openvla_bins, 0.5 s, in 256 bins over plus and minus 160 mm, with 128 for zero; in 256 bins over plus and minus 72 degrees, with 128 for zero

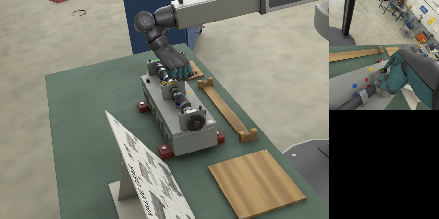R 52 -97 1421, 11 83 55, 78 27 -56, 4, tips 17 32 104, 18 64 105, 6 36 86, -9 31 79, -18 32 70. Base. Camera 850, -12 -83 -55

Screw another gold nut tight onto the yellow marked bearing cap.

129 128 128 131 146 140 0 128 130 128 128 124 127 128 128 128 128 128 128 128 128 128 128 128 128
